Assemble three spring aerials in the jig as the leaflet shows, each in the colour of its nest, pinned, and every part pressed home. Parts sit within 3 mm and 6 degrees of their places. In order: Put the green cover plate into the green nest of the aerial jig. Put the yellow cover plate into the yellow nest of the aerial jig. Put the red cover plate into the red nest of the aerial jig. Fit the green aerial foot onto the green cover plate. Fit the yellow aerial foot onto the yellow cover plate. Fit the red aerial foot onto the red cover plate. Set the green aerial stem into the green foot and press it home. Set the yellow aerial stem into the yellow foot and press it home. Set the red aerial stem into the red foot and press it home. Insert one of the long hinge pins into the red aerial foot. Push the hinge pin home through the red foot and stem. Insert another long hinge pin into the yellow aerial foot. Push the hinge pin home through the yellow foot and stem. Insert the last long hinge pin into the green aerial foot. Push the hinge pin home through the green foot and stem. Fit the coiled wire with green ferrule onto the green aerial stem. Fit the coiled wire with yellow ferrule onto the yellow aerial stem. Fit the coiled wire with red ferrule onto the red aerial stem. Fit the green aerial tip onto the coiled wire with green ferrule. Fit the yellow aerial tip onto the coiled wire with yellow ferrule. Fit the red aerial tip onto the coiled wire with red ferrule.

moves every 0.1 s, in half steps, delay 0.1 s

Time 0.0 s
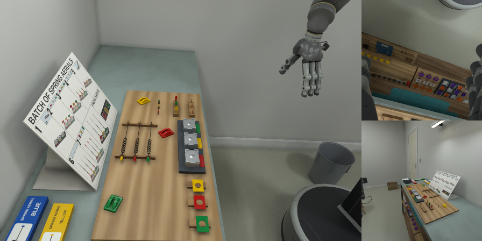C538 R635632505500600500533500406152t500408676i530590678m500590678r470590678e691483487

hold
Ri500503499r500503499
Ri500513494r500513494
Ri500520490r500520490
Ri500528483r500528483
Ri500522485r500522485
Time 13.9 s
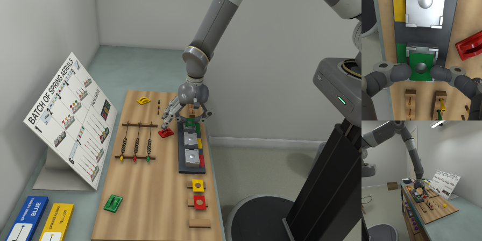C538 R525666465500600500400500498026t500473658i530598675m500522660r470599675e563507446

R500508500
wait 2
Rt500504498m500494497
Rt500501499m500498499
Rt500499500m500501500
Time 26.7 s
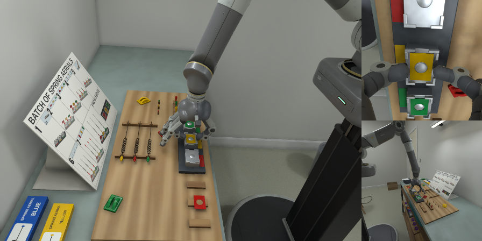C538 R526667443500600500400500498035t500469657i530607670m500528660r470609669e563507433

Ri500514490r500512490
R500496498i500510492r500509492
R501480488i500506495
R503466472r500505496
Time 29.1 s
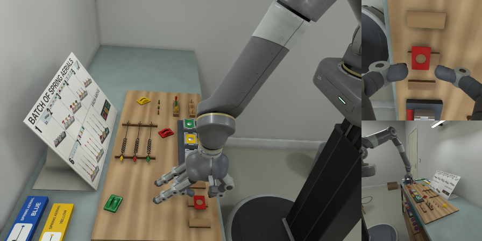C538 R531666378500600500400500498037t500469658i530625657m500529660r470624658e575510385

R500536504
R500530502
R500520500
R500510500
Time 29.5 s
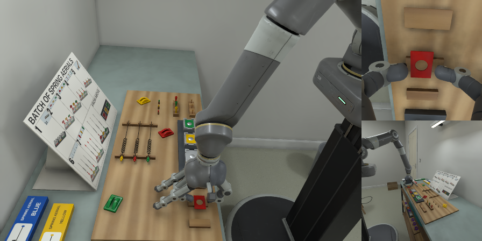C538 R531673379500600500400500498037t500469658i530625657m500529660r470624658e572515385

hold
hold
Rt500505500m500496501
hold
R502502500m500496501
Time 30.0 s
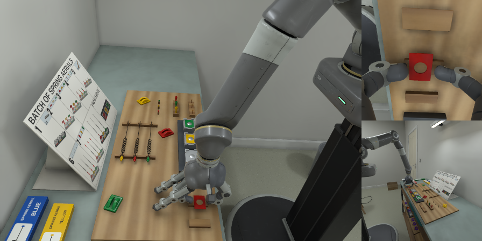C538 R531674379500600500400500498033t500470658i530625657m500527659r470624658e572515385

Rt500503500m500496500
Rt500503500m500495500
hold
Rt500499500m500499500
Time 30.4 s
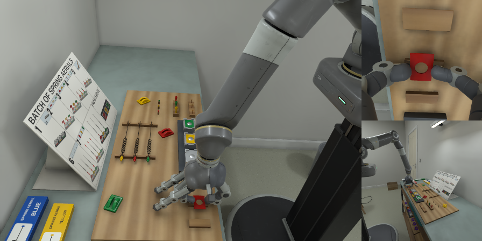C538 R531673379500600500400500498026t500473658i530625657m500523660r470624658e572515385

Rt500500499i500498502m500497498r500499500
Rt500502498i500494505m500494497r500495504
Rt500503498i500493506m500493497r500492507
Rt500505499i500492506r500493506
Ri500492506r500494504
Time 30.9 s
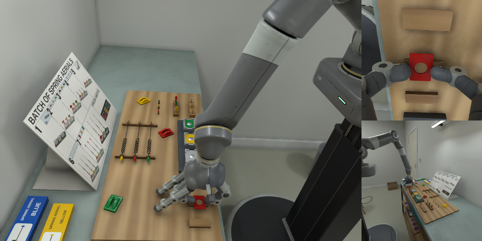C538 R531674379500600500400500498026t500473657i530619662m500523659r470615665e572515385

Ri500492506m500492498r500495504
Ri500492505r500497502
Ri500492505m500492497
R500490500i500492505r500498501
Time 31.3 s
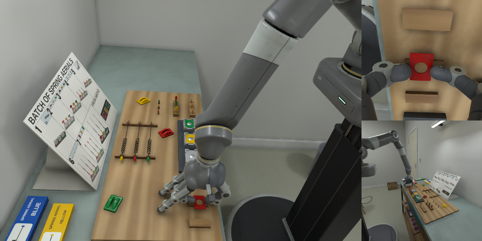C538 R531673379500600500400500498026t500473658i530609669m500523660r470610669e572515385

R502470500i500492505r500497502
R499452512i500492505r500496502
R498442534
R495452563
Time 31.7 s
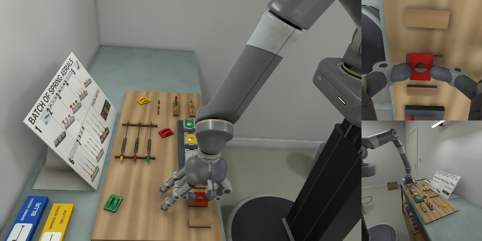C538 R531666380500600500400500498026t500473658i530601674m500522660r470606671e575507388

R493474583i500499500r500495502
R490490594
R490496598r500494503
R492502597i500498501r500494503
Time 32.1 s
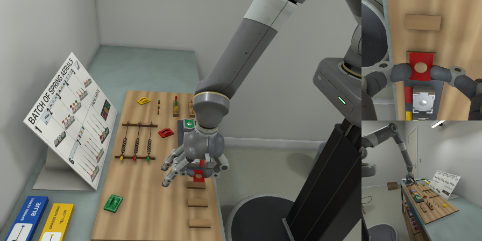C538 R529661399500600500400500498026t500473658i530599675m500522660r470600674e572502402

R492504591
R492506577
R494506559500500500500
R498504536
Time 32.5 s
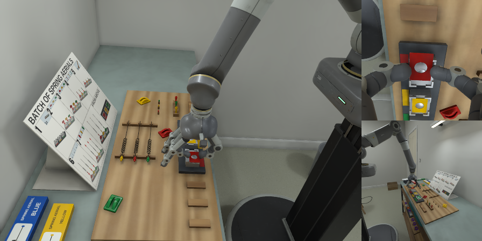C538 R527662417500600500400500498026t500473658i530597676m500522660r470596676e567503414

R500502516
R500500502
hold
hold
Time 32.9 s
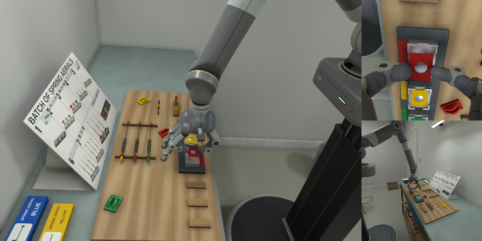C538 R526662420500600500400500498026t500473658i530597676m500522660r470595676e567503416

hold
R498512500
R498524500
R498524498
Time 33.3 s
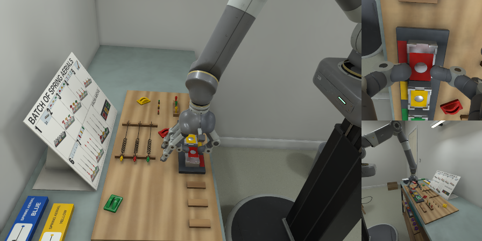C538 R526664421500600500400500498026t500473658i530597676m500522660r470595676e566505416

R498516498
R502508500
R502504502
hold
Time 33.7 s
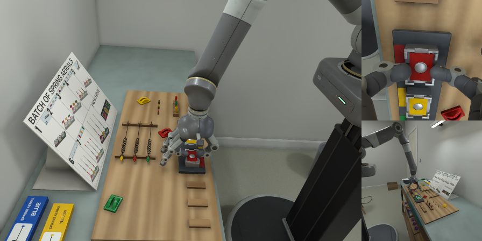C538 R526667420500600500400500498026t500473658i530597676m500522660r470595676e564507416

hold
Rt500504498i500499500m500494498
Rt500501499i500499500m500498499
Rt500499500i500501500m500501500
Rt500498500i500501500m500502500
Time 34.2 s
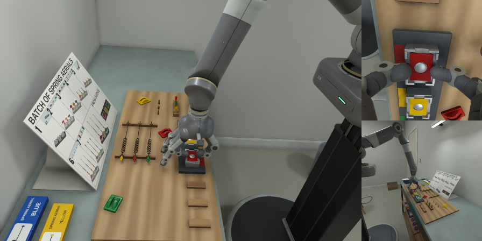C538 R526667420500600500400500498026t500473658i530596676m500522660r470595676e564507416

Rt500496500m500504500
Rt500497500i500511494m500504500r500512494
Ri500516491m500503500r500517491
Ri500516490r500521487
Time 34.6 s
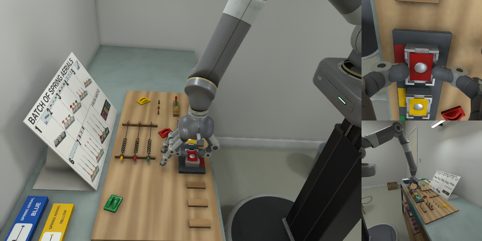C538 R526667420500600500400500498032t500470658i530602673m500526660r470601674e564507416

R500496500t500501500i500512492r500517488
R500486500r500509493
R500474500t500501500i500507495r500507494
R500468500r500504496
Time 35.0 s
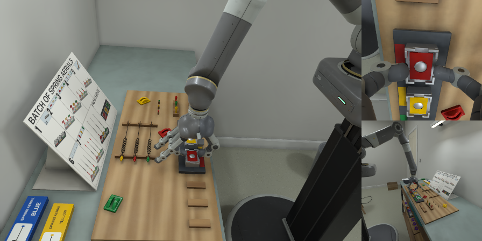C538 R526665420500600500400500498033t500471658i530615665m500527660r470620661e566504416

R500466500i500505496
R500478500i500507494r500502498
hold
Rr500501499
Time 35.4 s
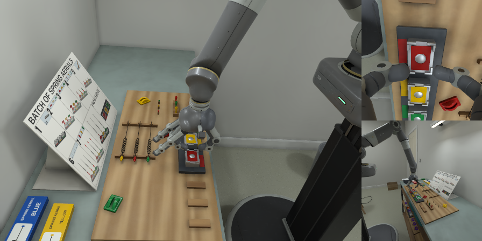C538 R526659420500600500400500498033t500471658i530622659m500527660r470624658e568501415

hold
Rt500499501m500501501
Rt500493508m500508507
Rt500476518m500527518
Rt500456520m500549518
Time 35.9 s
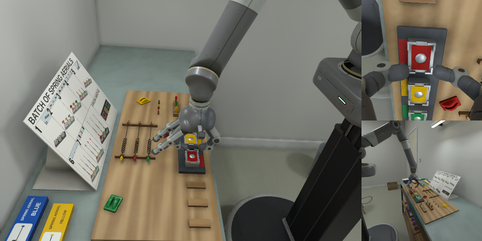C538 R526659420500600500400500498041t500467662i530624657m500532665r470624657e568501415

Rt500446511m500553510
Rt500463503m500536501
Rt500476497m500517498
Rt500490497
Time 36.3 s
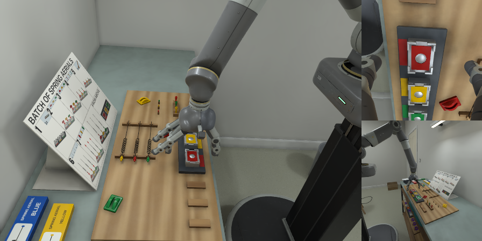C538 R526659420500600500400500498149t500415678i530624657m500588679r470624657e568501415

Rm500502499
R498500496500496500500t500502499m500496500
R482498486500482500500t500511499m500488499
R463494472500464500500m500489500
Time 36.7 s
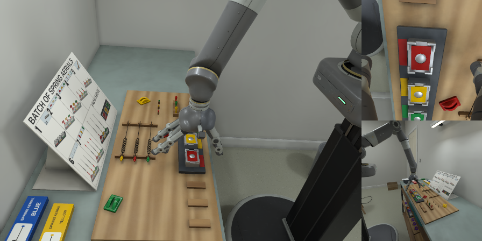C538 R526659420500600500400500495152t500410677i530624657m500587679r470624657e568501415

R447492459500446500500t500510499m500490499
R439492452500436498500t500508500m500489500
R434494451500434498500t500507500m500489500
R434496451500434500500t500507500m500488500
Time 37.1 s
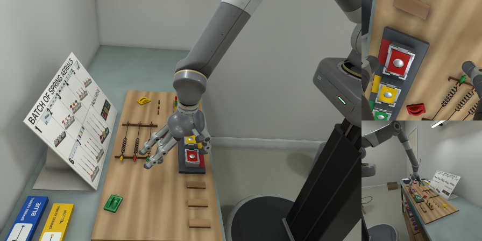C538 R514658410501600500411501454126t500423676i530624657m500572678r470624657e565506414

R434498451500434500500t500507500m500488500e481534490
R434498449500434500500t500507500m500488500
R434500449500434500500t500507500m500488500
R432500451500434502500t500508500m500488500
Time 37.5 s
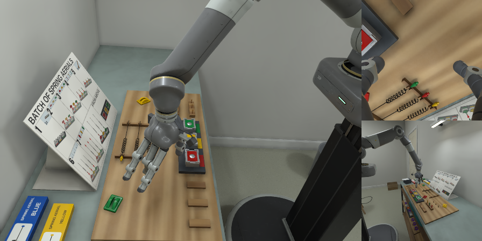C538 R500657399502600501445502416104t500431676i530624657m500558678r470624657e561514412

R434500451500434502500t500509500m500488500
R436500449500434500500t500510500m500488500
R436500449500434500500t500510500m500488500
R434500451500434502500t500510500m500488500
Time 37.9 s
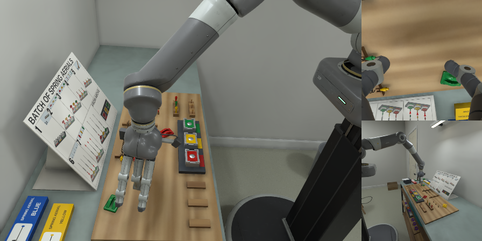C538 R485657388501600502494503400080t500440676i530624657m500544678r470624657e556527411

R434498451500434502500t500509500m500488500
R439496452500438502500t500509500m500489500
R450498461500448502500t500511500m500495500
R465498474500462502500t500512500m500496500
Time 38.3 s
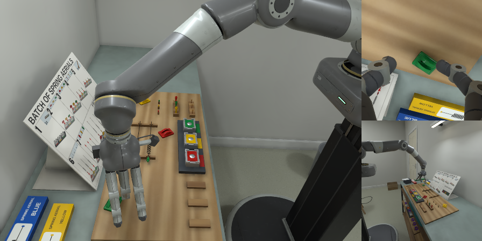C538 R472657377500600503541503409056t500450676i530624657m500530678r470624657e552542407

R480498486498480502500t500512500
Rt500513499
Rt500505500m500498500
Rt500503499i500499501m500494499r500498502
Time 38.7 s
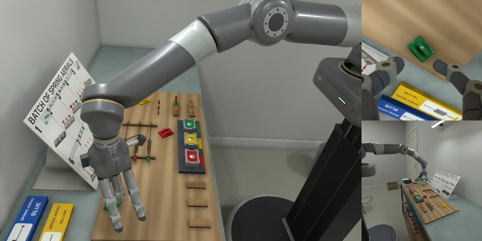C538 R468657375499600503552503415040t500464676i530624657m500528678r470624657e552546406

R500496500t500504500i500500499m500499500r500501500
R500480500500496500500t500506500m500501500
R500466500500490500500
R500480502500472500500i500503497
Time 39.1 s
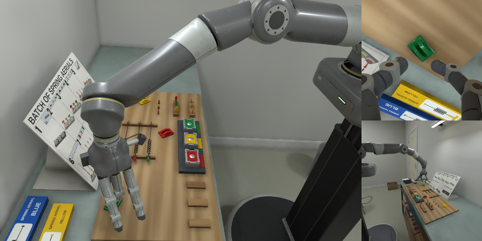C538 R468654374499600502554503416034t500468676i530621661m500526678r470625657e552542407

R500506502500454500500i500503497
R500524502500446500500i500503497
R500526502500444500500
R500522500500448500500i500506495
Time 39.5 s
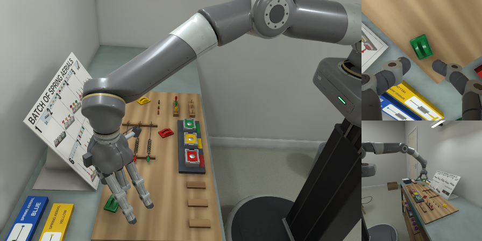C538 R468655375498600502580503440033t500470676i530618662m500527678r470625657e552544409

R500520500500452500500
R500518500500460500500i500505496
R500512502500472500500i500503497
R498504500500486500500
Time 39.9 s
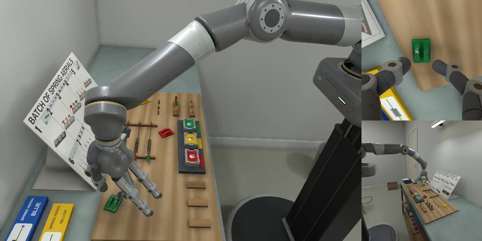C538 R468660375498600501595503469033t500470676i530623658m500527678r470625657e551547410

hold
hold
R502500500
hold
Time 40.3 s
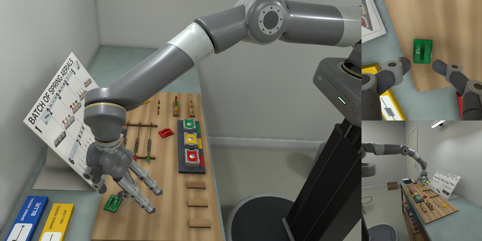C538 R468660375498600501596503473033t500470676i530625657m500527678r470625657e551547410

R500502500
R500514500
R502528502500498500500
R504538502
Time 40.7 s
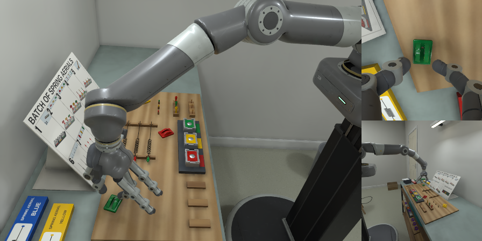C538 R468662375498600501596503473033t500470676i530625657m500527678r470625657e551550410

R502538500
R500530500
R500522500
R500512500
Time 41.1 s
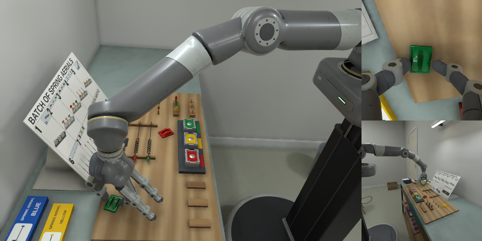C538 R468669375498600501596503474033t500470676i530625657m500527678r470625657e550555409

hold
hold
Rt500505500m500496500
Rt500512500m500489500
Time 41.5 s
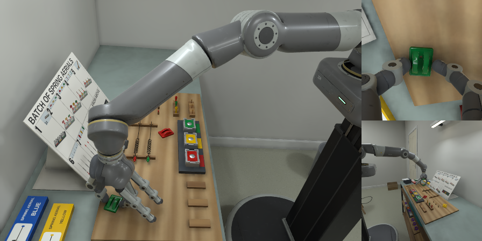C538 R468670375498600501596503474032t500471676i530625657m500527678r470625657e550556409

Rt500503499i500498502m500496499r500498502
Rt500503498i500493506m500493497r500493506
Rm500493497
Rt500506499i500492506m500490498r500492506
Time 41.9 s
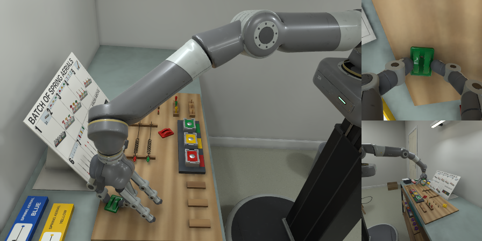C538 R469670375498600501596503474026t500475675i530620661m500524677r470620661e550555409

Rt500506499i500492506r500492506
Ri500492506r500492506
Ri500492505r500492505
Ri500492505r500492505
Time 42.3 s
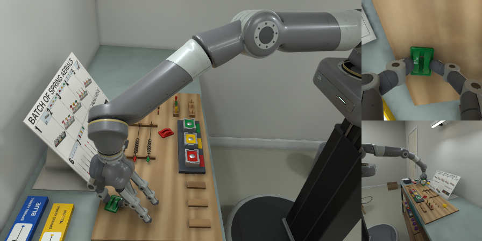C538 R468670375498600501596503474024t500476676i530611668m500523678r470611668e550555409

R500498502i500493504r500493504
R500490502i500493504m500491497r500493504
R498472500
R500454502498502500500
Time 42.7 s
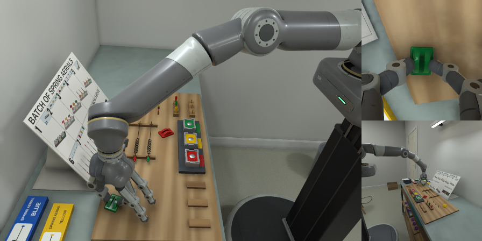C538 R468667375498600501596503474021t500477676i530602673m500521678r470602673e550553410

R509446511498522500500
R516452522500544500500
R520472532500558500500
R522490534500564498500
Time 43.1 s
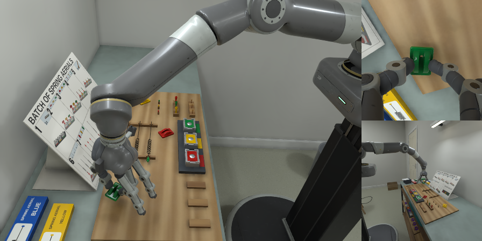C538 R471658379497600501585503447020t500477676i530601673m500520677r470601673e552539413

R524498536500566498500
R522496536500566498500
R522496534500566498500
R522496536500566498500
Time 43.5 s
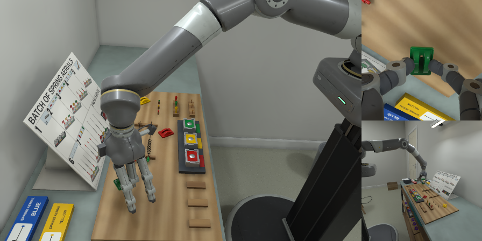C538 R476657387499600501548502413020t500477676i530601673m500520677r470601673e553532415

R524496534500566498500
R524496534500566500500
R524496536502566500500
R522498536500566498500
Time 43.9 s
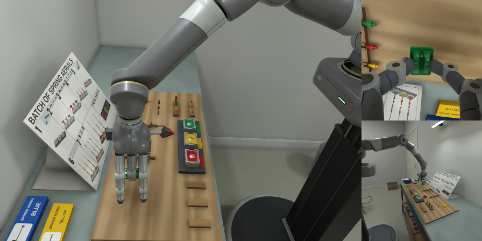C538 R481657395500600502499502400020t500477676i530601673m500520677r470601673e555525415

R522498534500566498500
R522500536500566500500
R524498536500566500500e513476489
R524498536500566500500e511478491
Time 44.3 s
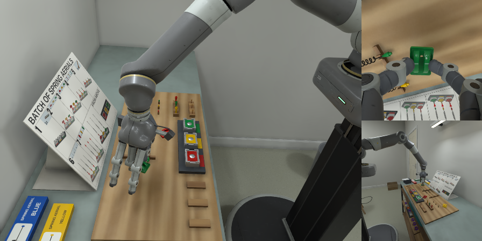C538 R486656403501600501450501413020t500477676i530601673m500520677r470601673e557520415

R522500534500566500500
R522500536500566500500
R524500536500566500500
R524498534500566500500
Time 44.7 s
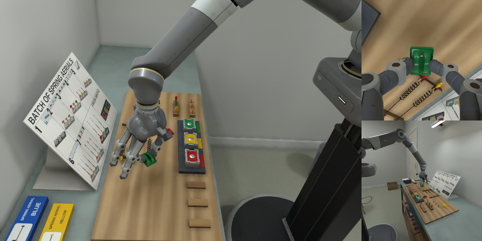C538 R491656411501600500414501449020t500477676i530601673m500520677r470601673e559516414

R524500536500566500500
R524500536500566500500
R522500534500566500500
R524500534500566500500
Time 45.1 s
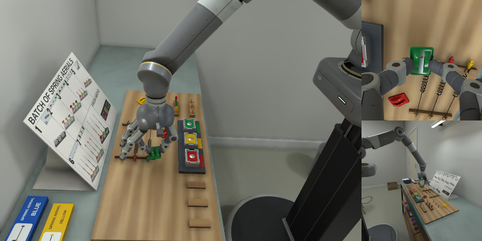C538 R496656418500600500400500498020t500477676i530601673m500520677r470601673e561513413

R524500536500566500500
R522500536500566500500
R522500534502566500500
R524500534502566500500
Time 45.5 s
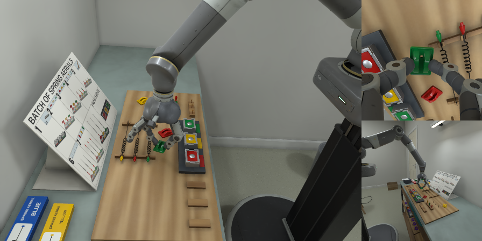C538 R501656426500600500412500547020t500477676i530601673m500520677r470601673e562512412

R524500534500566500500
R522498536500566500500e504500485
R524500536500566500500
R524500534502566500500
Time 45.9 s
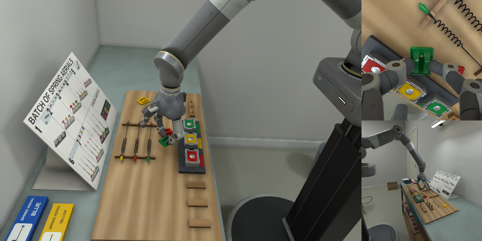C538 R506656434500600500446500584020t500477676i530601673m500520677r470601673e563511409

R522500534502566500500
R524500536502564500500
R524500536500564500500
R524500534500566500500
